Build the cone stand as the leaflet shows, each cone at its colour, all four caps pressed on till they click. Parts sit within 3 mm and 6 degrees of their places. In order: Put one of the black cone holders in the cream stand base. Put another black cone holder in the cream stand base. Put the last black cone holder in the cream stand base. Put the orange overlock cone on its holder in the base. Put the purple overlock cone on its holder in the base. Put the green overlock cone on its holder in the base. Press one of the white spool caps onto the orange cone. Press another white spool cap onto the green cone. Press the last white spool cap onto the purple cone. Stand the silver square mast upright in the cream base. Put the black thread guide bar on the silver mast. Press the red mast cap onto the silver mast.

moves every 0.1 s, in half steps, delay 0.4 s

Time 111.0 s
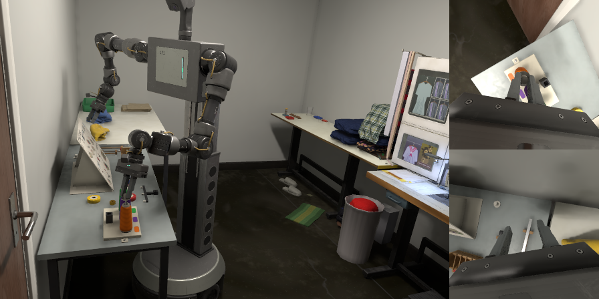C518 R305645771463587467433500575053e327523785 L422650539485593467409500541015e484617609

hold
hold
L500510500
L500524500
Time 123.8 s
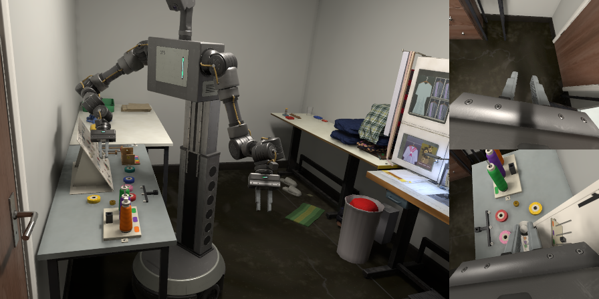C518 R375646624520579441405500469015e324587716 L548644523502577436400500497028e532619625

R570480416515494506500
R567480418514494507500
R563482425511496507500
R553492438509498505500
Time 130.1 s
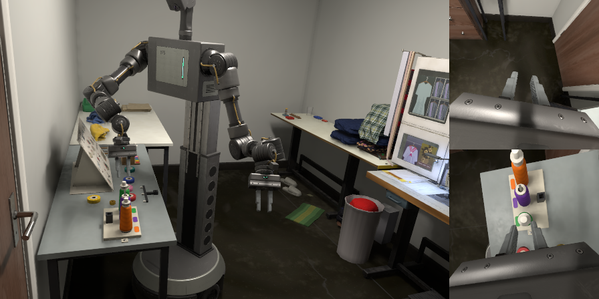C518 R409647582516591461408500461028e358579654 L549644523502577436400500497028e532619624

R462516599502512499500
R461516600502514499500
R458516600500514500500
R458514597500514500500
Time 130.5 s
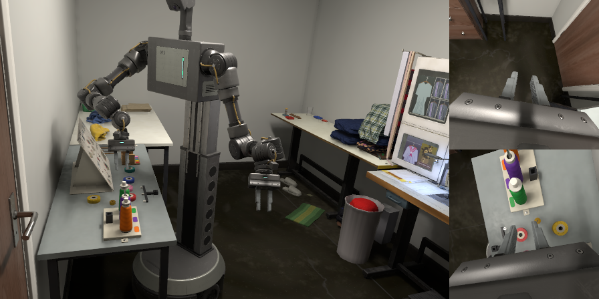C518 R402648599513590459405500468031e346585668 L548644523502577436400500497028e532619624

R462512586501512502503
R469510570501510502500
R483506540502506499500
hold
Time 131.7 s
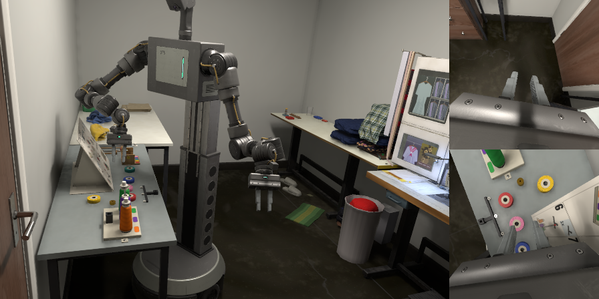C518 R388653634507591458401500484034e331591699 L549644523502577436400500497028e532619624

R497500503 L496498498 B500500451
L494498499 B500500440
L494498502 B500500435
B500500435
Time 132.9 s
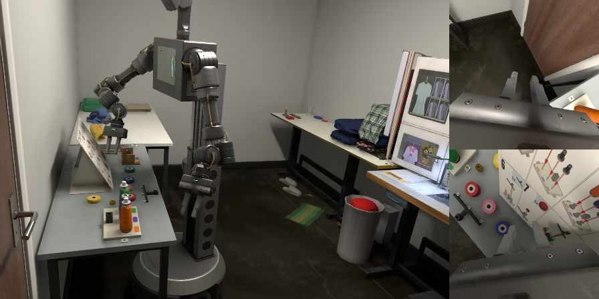C518 R371653664492591458402500520034e339591744 L482644504480577439405500532028e502619605

hold
hold
R492500528500508500500
R485500557500516500500
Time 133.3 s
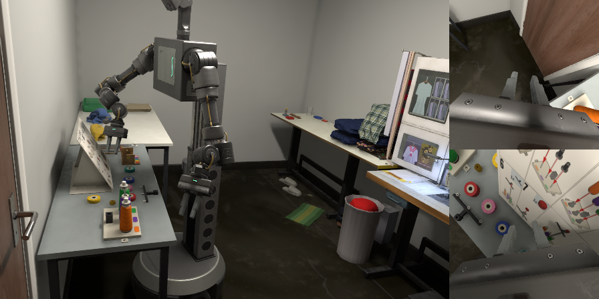C518 R371653664492591459402500520034e339591745 L482644504479577439405500532028e502619604

R477500589502524499500
R471500607502528499500
R470502618503532500500
R472506619503532500500
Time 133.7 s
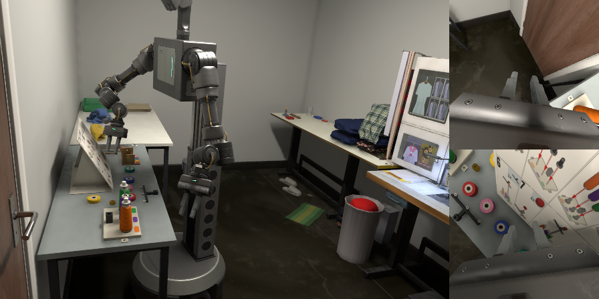C518 R370653668490591459403500523034e339591746 L482644504479577439405500532028e502619604

R476510616502530499500
R480514617502530499503
R483516618502530499500
R483516618500528500504
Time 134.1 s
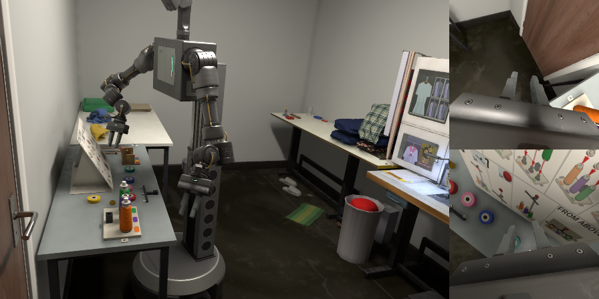C518 R365654690483591463410500543034e340588766 L482644504479577439405500532028e502619604

R485518616500528500500
R485520616501526502500
R485522616501526502500
R488524617498526501500
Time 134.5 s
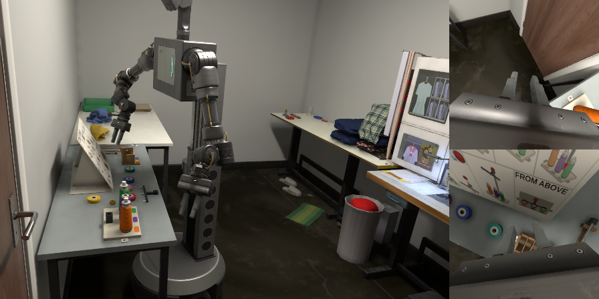C518 R361656711477592468419501559035e351581795 L482644504479577439405500532028e502619604

R489524615498524501500
R493526617500524500504
R498526616500524500500
R502524615500522500503
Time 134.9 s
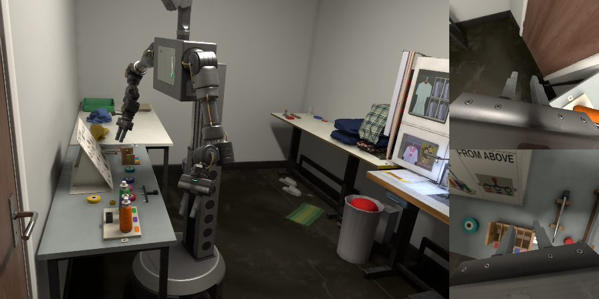C518 R359661738471592475434500575038e362569815 L482644504479577439405500532028e502619604

R508524616501520502500
R515524615501520502500
R525522612500520500500
R532522608500518500500
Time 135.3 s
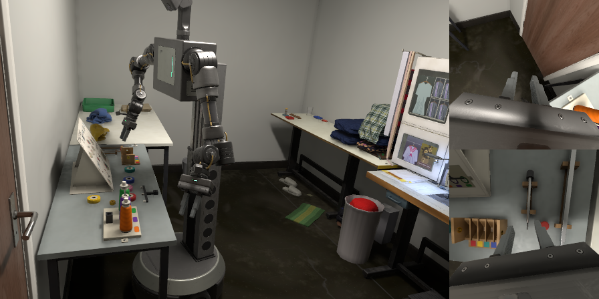C518 R358666760468592479445501584042e366558823 L482644504479577439405500532028e502619604

R535518593500516503500
R534516578501514502500
R528512560500512500500
R520508543500508500500
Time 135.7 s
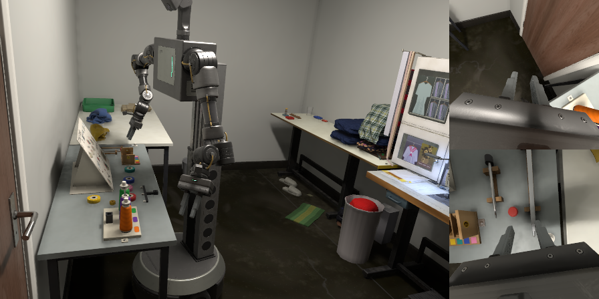C518 R362671786465592484459501591043e369553826 L482644504479577439405500532028e502619604

R511504522
hold
R500500500
hold
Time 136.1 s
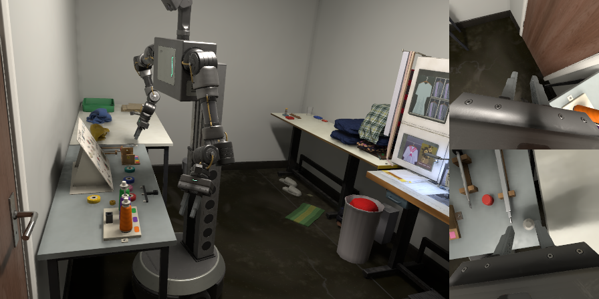C518 R369674801463592487468501595043e372554827 L482644504479577439405500532028e502619604

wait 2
R492518496500500500495
R486534493500500500491e501528492
R486542493
R491540495
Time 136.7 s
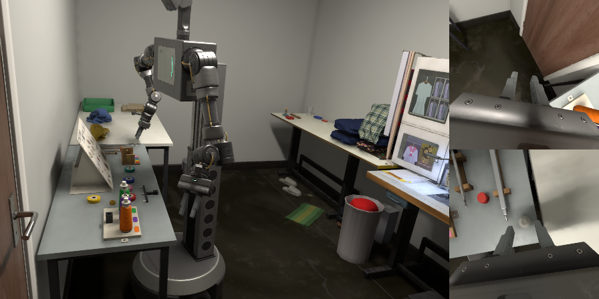C518 R369674803463592488469500595043e373554828 L482644504479577439405500532028e502619604

R495538497
R496532498
R500518500
hold
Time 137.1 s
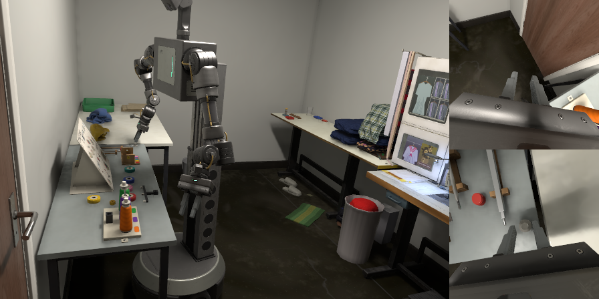C518 R367681802463592487469500595034e373558826 L482644504479577439405500532028e502619605

hold
R500500500500500500473
hold
hold
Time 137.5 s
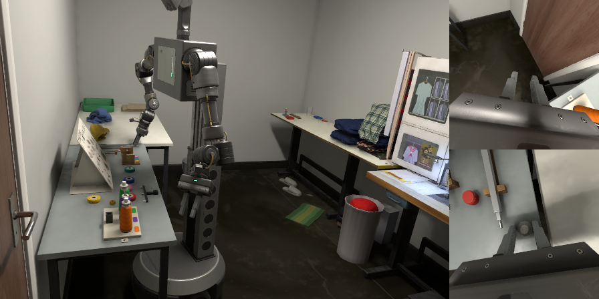C518 R367686802463592487469500595034e375564825 L482644504479577439405500532028e502619605

hold
hold
hold
hold
hold
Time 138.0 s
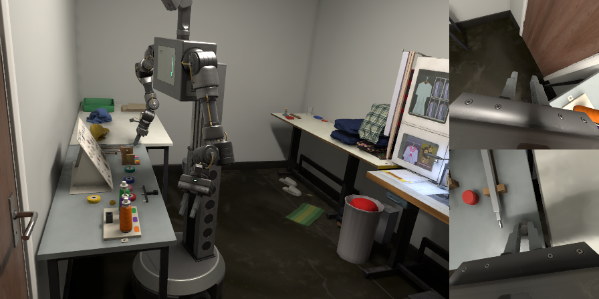C518 R367686802463592488469500595016e375564825 L482644504479577439405500532028e502619605

R500474500
R496446498
R473432489501498502500
R446436475500494503500
R418452461498490504500
R408468449498490504500
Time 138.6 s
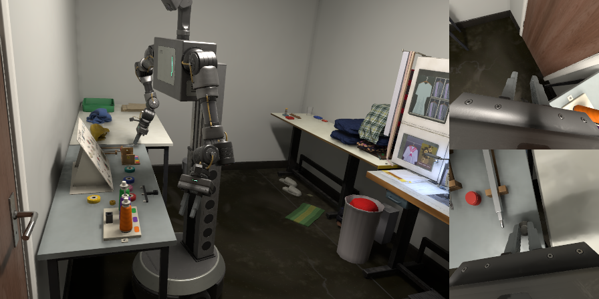C518 R367683802463592488469500595015e375562825 L482644504479577439405500532028e502619605

R417476428497490505500
R439474410497490505500
R469472396498490504500
R489472387498490504500
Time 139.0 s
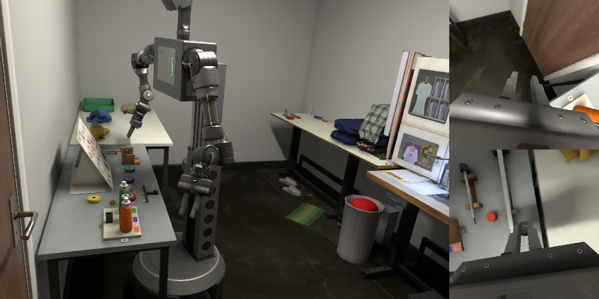C518 R354672796461591486465500593015e368550826 L482644504479577439405500532028e502619605

R507474386497490503500
R515476386497490503500
R520476390497490503500
R526476390497492503500
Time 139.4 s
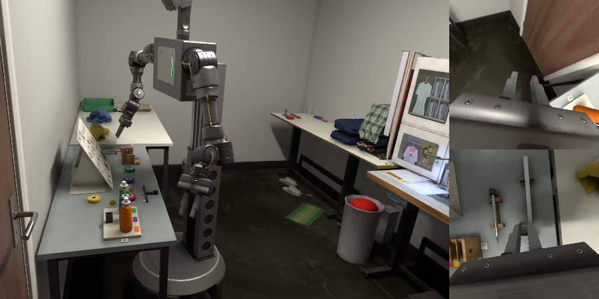C518 R343666777460590482458500591015e365549824 L482644504479577439405500532028e502619605

R530476389498492501500
R532476388500492503500
R530476389500492503500e501582457
R532478391498494501500
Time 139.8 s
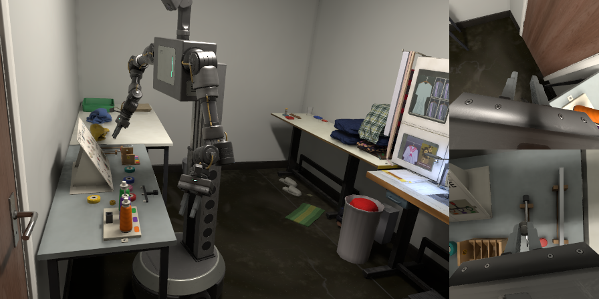C518 R346661754459588477452500588015e365557822 L482644504479577439405500532028e502619605

R530478389498494501500
R530478392500494500500e527602436
R528480402499494498500e557606440
R521482415e575598446
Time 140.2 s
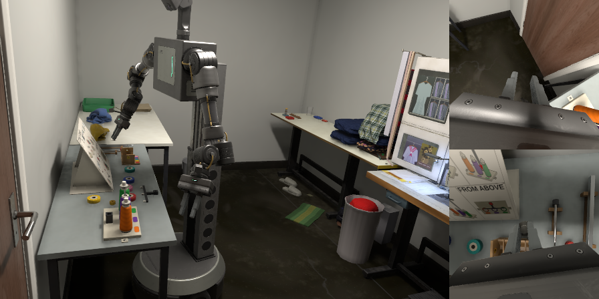C518 R352657734459588475448500585015e365572815 L482644504479577439405500532028e502619605

R516486425500498500500e561582442
R512484415501496502500e531572418
R511482400500496500500e511566397
R510482399500496497500e509558391
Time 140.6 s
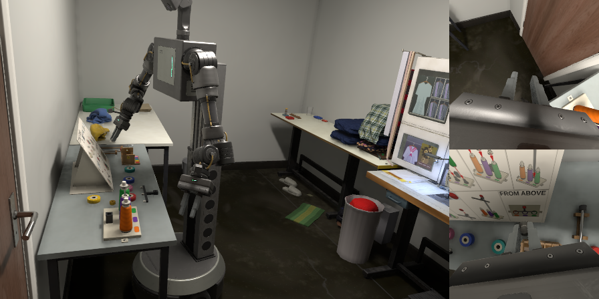C518 R358652710461588473444501583015e371593803 L482644504479577439405500532028e502619605

R508486416e508544406
R505492452e503522443
R502496483e501508479
R500500500500500500500e502500496
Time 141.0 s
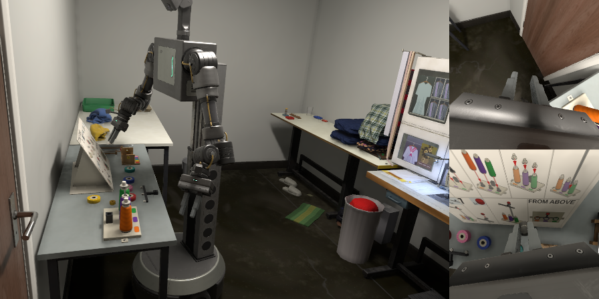C518 R360648691462588472442500581015e379609786 L482644504479577439405500532028e502619604

R500500503e500498500
hold
hold
B500500503
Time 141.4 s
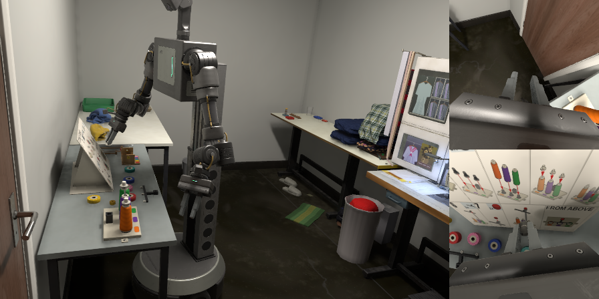C518 R361647682462588472441500581015e380615774 L482644504479577439405500532028e502619604

B500500511
B500500524
L503500500 B500500537
R502500499 B500500547
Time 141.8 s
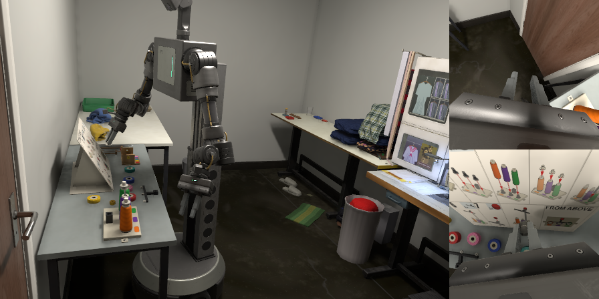C518 R361647682462588472441500581015e380615774 L482644504479577439405500532028e502619605

R503500497 L504500499 B500500556
L503500500 B500500564
R500500500500498500500 B500500570
L501500502 B500500573
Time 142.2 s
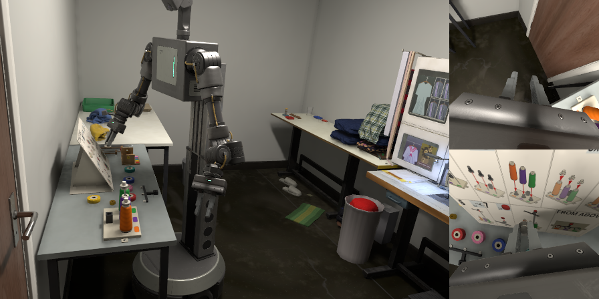C518 R362647674465588469435500576015e375615768 L498644506485577438403500524028e508619607

B500500575
B500500575
B500500572
B500500567
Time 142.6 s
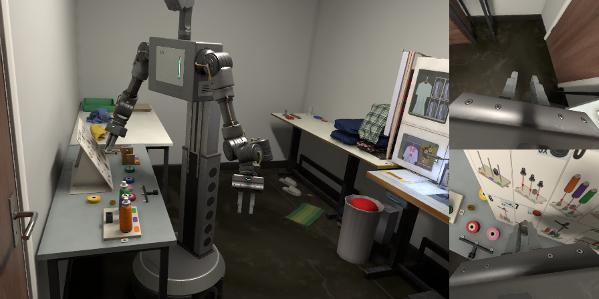C518 R370647654472588463420500560015e364615750 L536644518497577436400500504028e525618618

R500500500 B500500561
B500500553
B500500544
L499498498 B500500531
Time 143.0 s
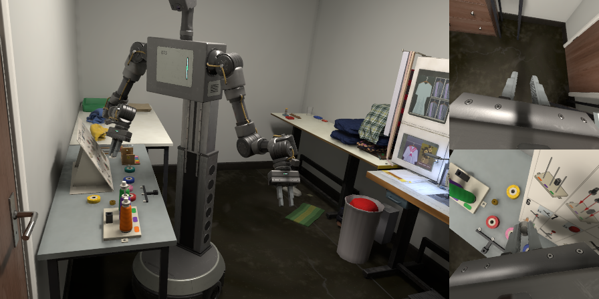C518 R382647635481588457409500541015e355615727 L575644539512577437402500481028e541618634

R498500501 B500500519
L496498498 B500500508
R497500503500502500500 L496500498
hold
